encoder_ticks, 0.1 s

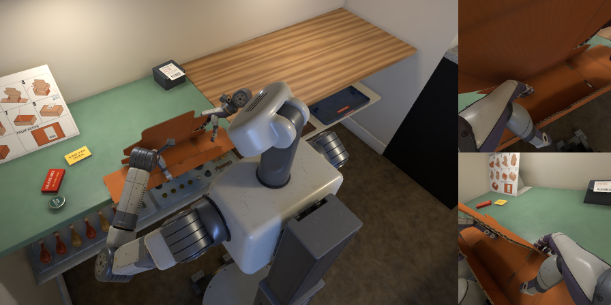R joints 27 21 -13 99 62 -84 23, 538 -101 905, -32 60 -73, 93 33 -14, 84, tips 15 -2 124, 21 97 125, 5 97 125, -13 96 122, -27 96 106. L joints 27 33 -33 120 40 -86 49, 483 105 882, -17 -32 -93, -98 10 15, 96, tips 15 9 123, 21 -104 125, 4 -106 125, -13 -107 122, -28 -103 103. Torso joints 684. Base. Camera -243 343 1873, 51 -38 -77, -57 -82 3
2354,2283,1901,3174,2753,1088,2314,84,15,-2,124,21,97,125,5,97,125,-13,96,122,-27,96,106,2355,2419,1677,3408,2505,1070,2611,96,15,9,123,21,-104,125,4,-106,125,-13,-107,122,-28,-103,103,684,0,0,2048

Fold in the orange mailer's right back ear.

2385,2302,1863,3161,2771,1040,2252,82,15,-2,124,21,95,125,5,96,125,-12,96,121,-27,96,106,2358,2413,1677,3383,2525,1067,2604,96,15,9,123,21,-105,125,4,-106,125,-18,-111,120,-28,-105,102,683,0,0,2048
